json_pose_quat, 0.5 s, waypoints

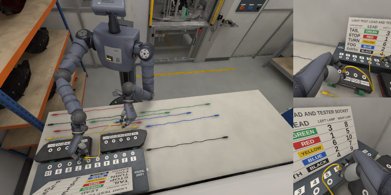R 748 83 139, 25 54 -80, 91 -42 0, 1, tips 14 36 124, 16 58 126, 7 45 63, -10 43 56, -22 41 51. L 532 212 183, 49 -35 -80, -58 -82 0, 1, tips 14 -36 124, 16 -59 126, 7 -45 63, -11 -43 56, -22 -42 51. Base. Camera 836 398 908, -60 -11 -79, -26 96 6
{"right": {"position": [0.748, 0.083, 0.139], "rotation": [0.171, -0.801, -0.509, -0.266], "gripper": 0.001, "thumb": [0.014, 0.036, 0.124], "index": [0.016, 0.058, 0.126], "middle": [0.007, 0.045, 0.063], "ring": [-0.010, 0.043, 0.056], "little": [-0.022, 0.041, 0.051]}, "left": {"position": [0.532, 0.212, 0.183], "rotation": [0.096, 0.904, -0.286, 0.302], "gripper": 0.001, "thumb": [0.014, -0.036, 0.124], "index": [0.016, -0.059, 0.126], "middle": [0.007, -0.045, 0.063], "ring": [-0.011, -0.043, 0.056], "little": [-0.022, -0.042, 0.051]}, "base": [0.000, 0.000, 0.000]}

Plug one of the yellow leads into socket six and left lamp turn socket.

{"right": {"position": [0.747, 0.083, 0.137], "rotation": [0.175, -0.800, -0.508, -0.268], "gripper": 0.000, "thumb": [0.015, 0.043, 0.122], "index": [0.016, 0.051, 0.124], "middle": [0.006, 0.045, 0.063], "little": [-0.022, 0.041, 0.052]}, "left": {"gripper": 0.000, "thumb": [0.015, -0.044, 0.122], "index": [0.017, -0.051, 0.123], "little": [-0.021, -0.041, 0.051]}}
